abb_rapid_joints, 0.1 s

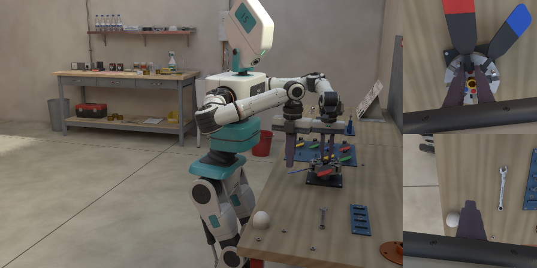R joints 84 74 -66 106 -86 109 -57, 405 -399 184, 0 0 -100, 100 -1 0, 0. L joints 98 2 -98 75 -81 84 -10, 472 -46 103, 1 0 -100, -99 -14 -1, 20. Torso joints 351. Base. Camera 730 -1723 651, -44 86 -26, 89 45 -1
T_ROB_R: MoveAbsJ [84.2,73.5,-65.6,105.5,-86.4,108.8,-57.0], vmax, fine, tool0;
T_ROB_R: g_MoveTo 0.0;
T_ROB_L: MoveAbsJ [97.8,1.9,-98.4,74.7,-80.7,84.2,-10.0], vmax, fine, tool0;
T_ROB_L: g_MoveTo 19.9;
Set_torso [350.5];
Set_base [0.0,0.0,0.0];

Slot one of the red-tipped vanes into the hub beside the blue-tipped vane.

T_ROB_R: g_MoveTo 0.5;
T_ROB_L: MoveAbsJ [97.2,1.8,-98.7,74.5,-81.1,83.6,-10.0], vmax, fine, tool0;
T_ROB_L: g_MoveTo 0.0;
Set_base [-0.1,0.0,0.0];
